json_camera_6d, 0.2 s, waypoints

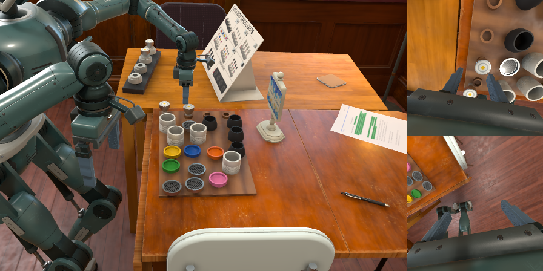R -198 50 806, -4 81 58, -20 56 -80, 110. L -64 -142 1489, -4 81 58, 1 59 -81, 53. Base. Camera 838, 5 -81 -58
{"right": {"position": [-0.198, 0.050, 0.806], "rotation": [0.979, 0.148, -0.139, -0.199, 0.560, -0.804], "gripper": 0.110}, "left": {"position": [-0.064, -0.142, 1.489], "rotation": [0.999, 0.032, 0.032, 0.007, 0.586, -0.810], "gripper": 0.053}, "base": [0.000, 0.000, 0.000]}

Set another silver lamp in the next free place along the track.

{"right": {"position": [-0.199, 0.050, 0.806], "rotation": [0.979, 0.148, -0.139, -0.199, 0.561, -0.804], "gripper": 0.110}, "left": {"position": [-0.056, -0.130, 1.476], "rotation": [0.999, 0.031, 0.032, 0.008, 0.581, -0.814], "gripper": 0.053}, "base": [0.000, 0.000, 0.000]}
